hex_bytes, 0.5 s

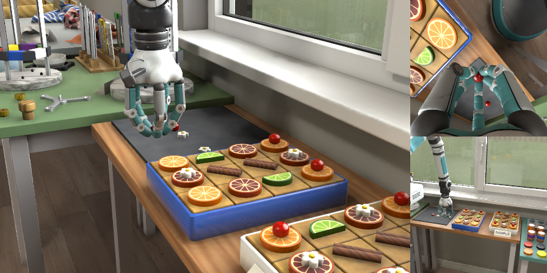R -94 316 893, 0 100 1, -30 -1 95, 16, tips 0 -17 146, 15 -5 146, 9 13 146, -9 13 146, -15 -5 147. Base. Camera 400, 0 35 94, 100 1 0

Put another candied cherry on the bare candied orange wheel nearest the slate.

79F4037FE7F78037F1FE4800800800800800800800800800800800800800800800800800800
